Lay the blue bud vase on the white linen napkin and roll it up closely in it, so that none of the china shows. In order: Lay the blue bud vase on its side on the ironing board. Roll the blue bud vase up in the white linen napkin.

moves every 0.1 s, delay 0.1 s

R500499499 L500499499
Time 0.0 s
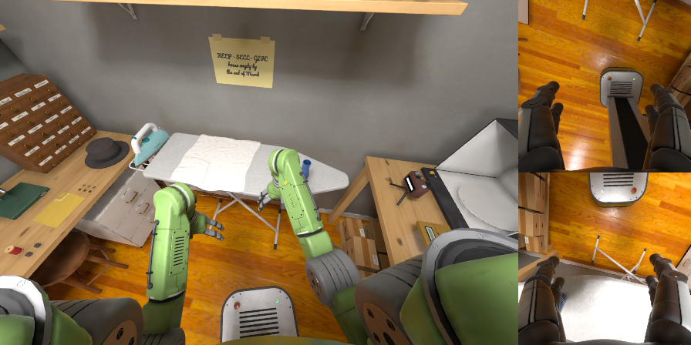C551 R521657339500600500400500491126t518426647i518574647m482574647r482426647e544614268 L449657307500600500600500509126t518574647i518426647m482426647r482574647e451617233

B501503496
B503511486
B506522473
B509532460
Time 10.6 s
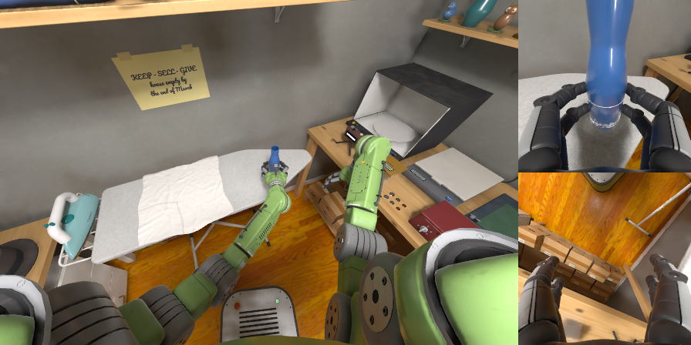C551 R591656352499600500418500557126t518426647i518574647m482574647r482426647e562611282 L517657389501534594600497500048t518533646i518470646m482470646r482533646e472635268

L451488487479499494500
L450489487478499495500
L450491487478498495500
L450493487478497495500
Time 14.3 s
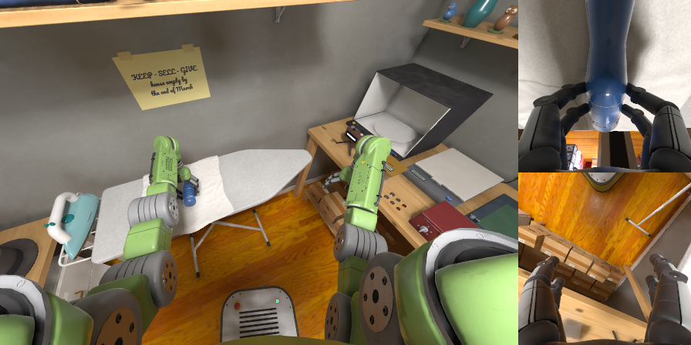C551 R591656352500600500418500557126t518426647i518574647m482574647r482426647e563611282 L417674362508597476594500534048t518534647i518469647m482470646r482533646e433604303

Lt500501500i500499500m500499500r500501500
Lt500501500i500499500m500498500r500501500
Lt500502500i500498500m500498500r500502500
Lt500508500i500490500m500490500r500508500
Lm500491500r500507500
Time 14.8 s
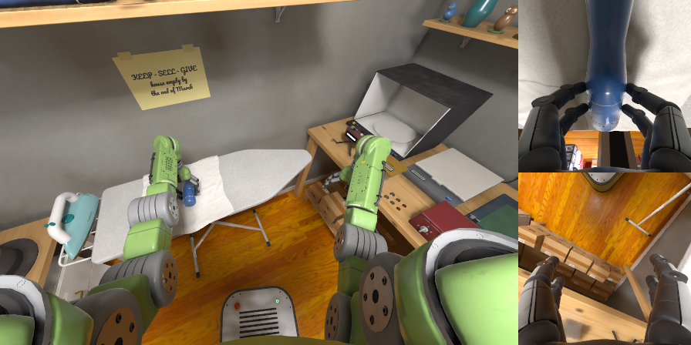C551 R591656352500600500418500557126t518426647i518574647m482574647r482426647e563611282 L417674362508597476594500534054t518536647i518467647m482467647r482536647e433604303

Lt500504500i500493500r500505500
hold
hold
hold
hold
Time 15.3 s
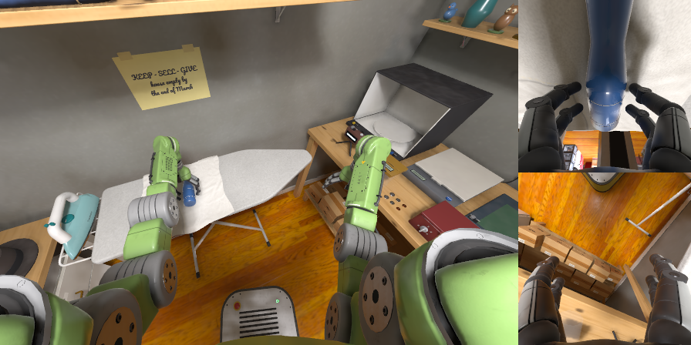C551 R591656352500600500418500557126t518426647i518574647m482574647r482426647e563611282 L417674362508597476594500534069t518542647i518458647m482458647r482542647e433604303

L500497498
L500492499
L501487499
L503482500
L506477501501500500500
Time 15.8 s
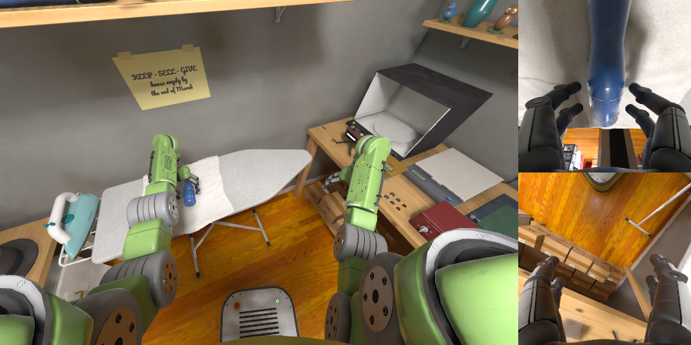C551 R591656352500600500418500557126t518426647i518574647m482574647r482426647e563611282 L417671362508597476594500534069t518542647i518458647m482458647r482542647e433603302

L512478505503500501500
L519483510505500502500
L527490515508500503500
L534497519511500504500
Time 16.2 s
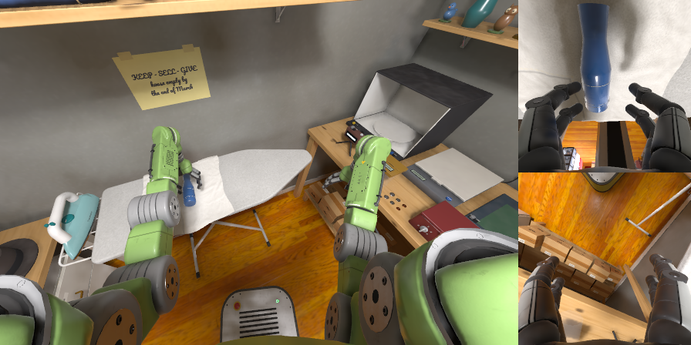C551 R591656352500600500418500557126t518426647i518574647m482574647r482426647e563611282 L422663365507598481594500534069t518542647i518458647m482458647r482542647e436600302

L536503520511500504500
L535507518510500503500
L530510515507500502500
L523511511505500501500
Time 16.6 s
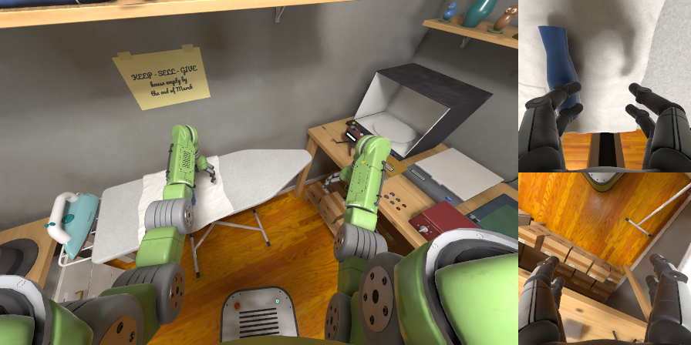C551 R591656352500600500418500557126t518426647i518574647m482574647r482426647e563611282 L437664374501600495594501534069t518542647i518458647m482458647r482542647e444606300

L516509507
L510508502
L504504501501500500500
hold
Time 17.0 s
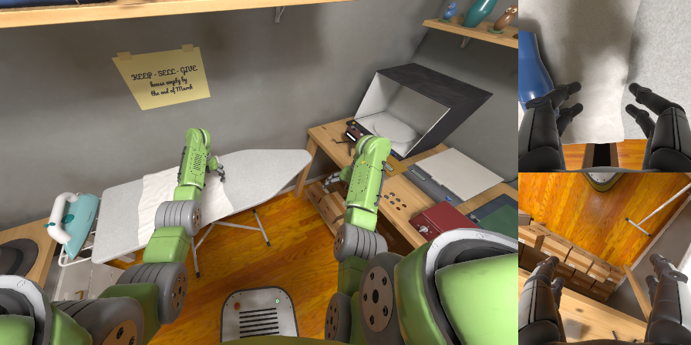C551 R591656352500600500418500557126t518426647i518574647m482574647r482426647e563611282 L445668378500600499594500534069t518542647i518458647m482458647r482542647e448609301

L500499499
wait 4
L499499499
hold
hold
L499502499t500497500i500503500m500503500r500497500
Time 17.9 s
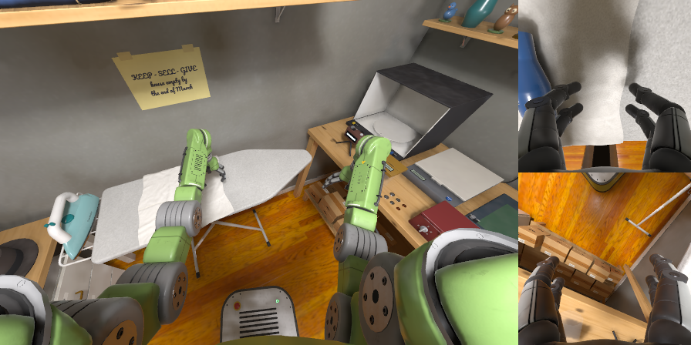C551 R591656352500600500418500557126t518426647i518574647m482574647r482426647e563611282 L445668378500600500594500534069t518542647i518458647m482458647r482542647e448609301

L498506499t500495500i500505500m500505500r500495500
L497511498t500495500
L497515498t500495500i500505500m500505500r500495500
L497516499i500505499m500504499r500496499
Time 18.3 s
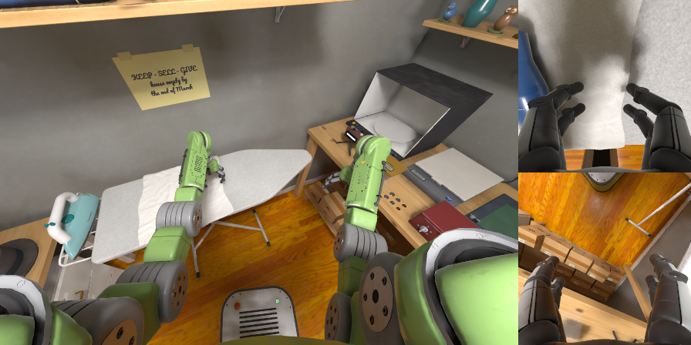C551 R591656352500600500418500557126t518426647i518574647m482574647r482426647e563611282 L444672378500600500594500534060t518538647i518462647m482462647r482538647e448610301

L498514499t500487497i500518496m500518496r500482496
L498511498t500498500i500503500m500503500r500497500
L499508498i500498501m500498501r500502501
L499505499
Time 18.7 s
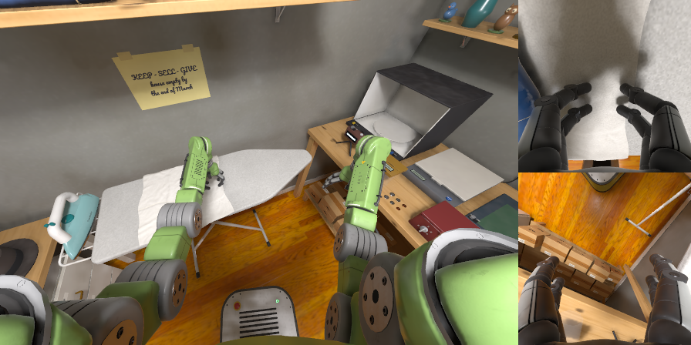C551 R591656352500600500418500557126t518426647i518574647m482574647r482426647e563611282 L444678378500600500594500534043t518530646i518472646m482472645r482528645e448612301

L500503499
L500502498i500497500
Lt500501500
Lr500503501
Li500497501m500498501r500504501
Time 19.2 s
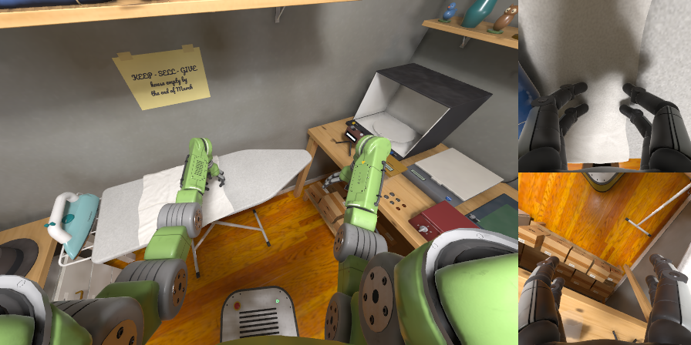C551 R591656352500600500418500557126t518426647i518574647m482574647r482426647e563611282 L444679378500600500594500534051t518533647i518467646m482467646r482532646e448612301

Lt500497500i500502501m500502501r500499501
L498502498t500495500i500504500m500504500r500496500
L497501498t500495500i500505500m500505500r500495500
L497501497t500495500i500506500m500505500
L497501497t500495500i500505500m500505500r500495500
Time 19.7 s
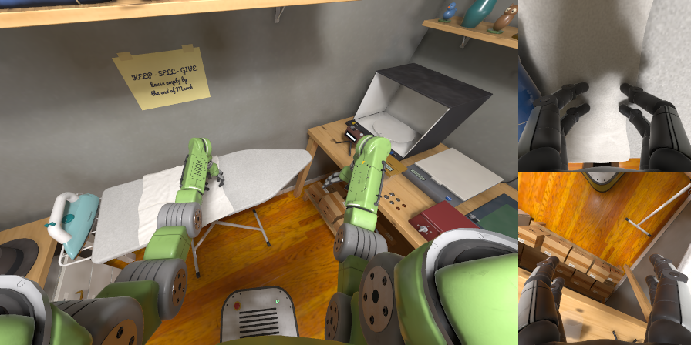C551 R591656352500600500418500557126t518426647i518574647m482574647r482426647e563611282 L443679378500600500594500534043t518529647i518470647m482470647r482530646e447612301

L497501497t500495500i500505500m500505500r500495500
L497501497t500495500i500505500m500505500r500495500
Lt500495500i500505500m500505500r500495500
L498501498t500495500i500505500m500505500r500495500
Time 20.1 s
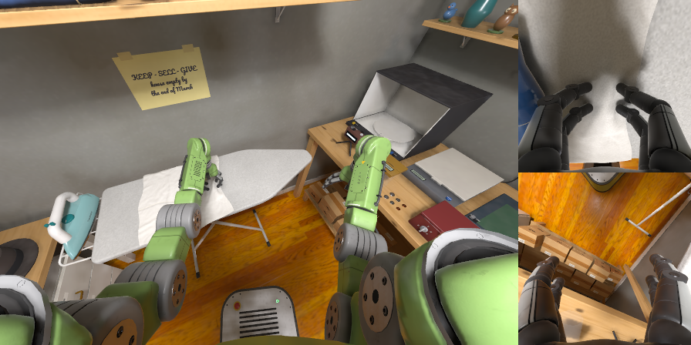C551 R591656352500600500418500557126t518426647i518574647m482574647r482426647e563611282 L442679378500600500594500534032t518523647i518475647m482475647r482525646e447612300

L497501497t500495500i500506500m500505500r500495500
L497501497t500495500i500506500m500505500r500495500
L498501497t500495500i500506500m500505500r500495500
L498501497t500495500i500506500m500505500r500495500
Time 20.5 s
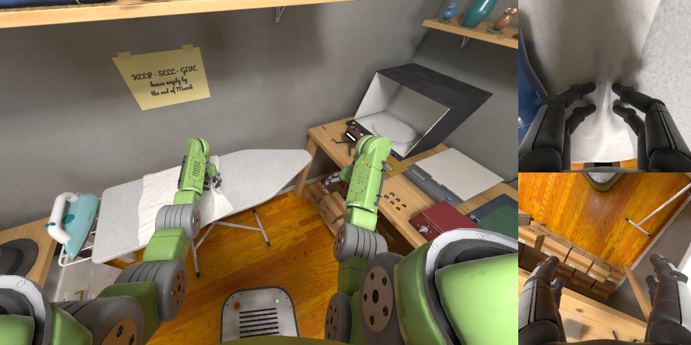C551 R591656352500600500418500557126t518426647i518574647m482574647r482426647e563611282 L441679377500600500594500534021t518517647i518480647m482480647r482520647e447613300

L498501497t500495500i500506500m500505500r500495500
L498502498t500495500i500506500m500506500r500495500
L498502498t500495500i500506500m500506500r500495500
L497502497t500495500i500506500m500506500r500495500
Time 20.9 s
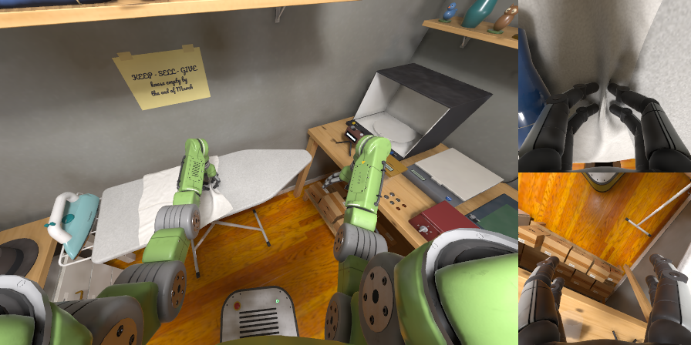C551 R591656352500600500418500557126t518426647i518574647m482574647r482426647e563611282 L440679377500600500594500534010t518510647i518485647m482485647r482515647e446613300

Lt500495500i500507500m500506500r500495500
L498502497t500495500i500507500m500506500r500495500
Lt500495500i500507500m500506500r500495500
L500502498t500495500i500507499m500506500r500495500
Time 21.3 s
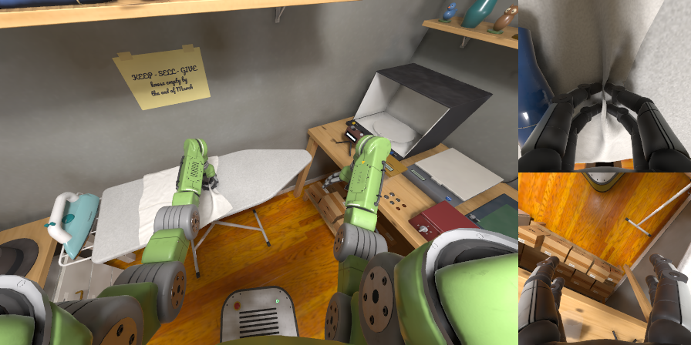C551 R591656352500600500418500557126t518426647i518574647m482574647r482426647e563611282 L439679377500600500594500534000t518506647i518490648m482491647r482510647e446613300

Lt500498499i500503499m500507499r500494500
L500502498m500508499r500494499
L499500498m500504498r500492499
L498497497t500490496i500514494m500513494r500488494
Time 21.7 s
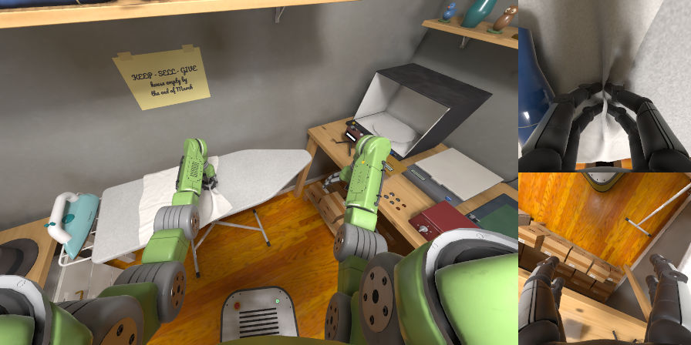C551 R591656352500600500418500557126t518426647i518574647m482574647r482426647e563611282 L439678377500600500594500534000t518506648i518490648m482492649r482508648e446613300

L496492497t500478488i500530483m500529482r500471482
L495485497t500468479i500543469m500543467r500459468
L495483496t500466476i500546464m500546463r500456464
L495484496m500545464
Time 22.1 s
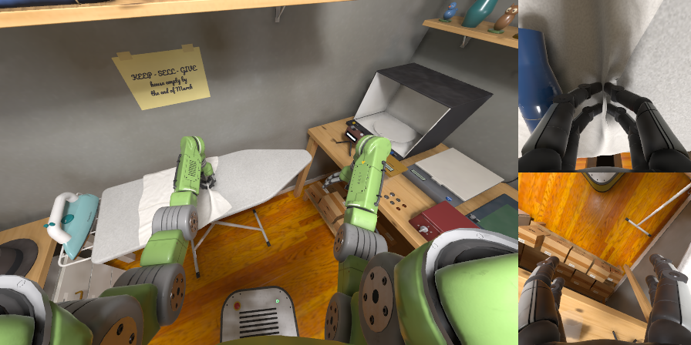C551 R591656352500600500418500557126t518426647i518574647m482574647r482426647e563611282 L437674376500600500594500534000t518504647i518490648m482492648r482507648e445612298

L496487497t500467477r500456465
L497492498
L498496499
L499498499
